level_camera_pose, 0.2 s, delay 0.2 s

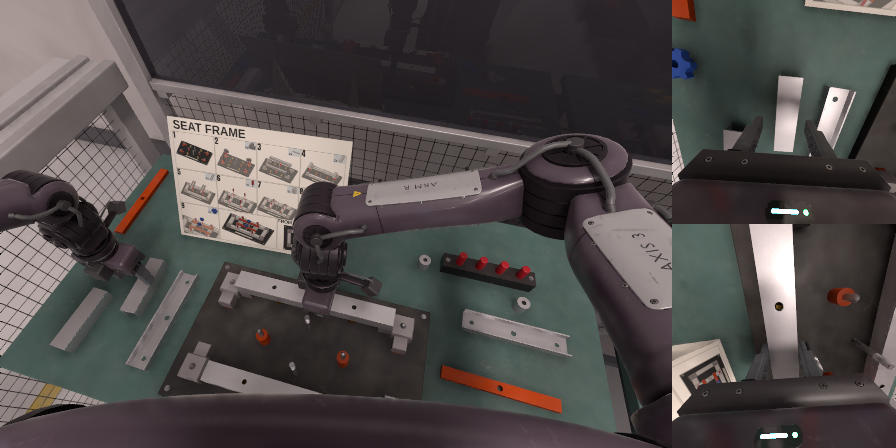R -22 645 244, -1 100 0, -25 0 -97, 36. L -449 668 310, 0 100 0, 98 0 -20, 60. Base. Head 3 56. Camera 711, 0 83 56, 100 0 0
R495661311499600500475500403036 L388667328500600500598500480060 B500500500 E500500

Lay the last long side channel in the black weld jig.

R495664311499600500475500403000
